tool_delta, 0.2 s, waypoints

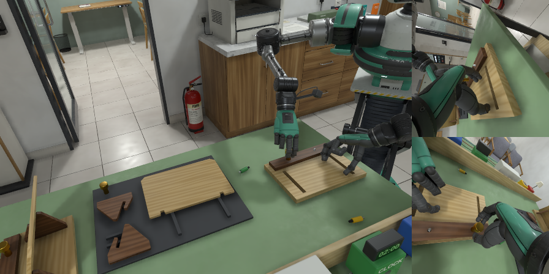R 237 593 780, 0 100 1, -11 1 -99, 29, tips 15 25 124, 24 69 125, 6 69 125, -10 40 66, -22 39 60. L 384 630 736, -52 81 -27, 53 6 -85, 68, tips 13 -6 124, 22 -90 125, 7 -89 125, -10 -40 65, -21 -39 59. Base. Camera 665, -4 55 83, 100 8 0

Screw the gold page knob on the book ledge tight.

R498501500499500459499t500500500i500500500m500500500r500500500l500500500 L504502505499501501501t502500501i502502501m500500500r500500499l500500500 B501500500
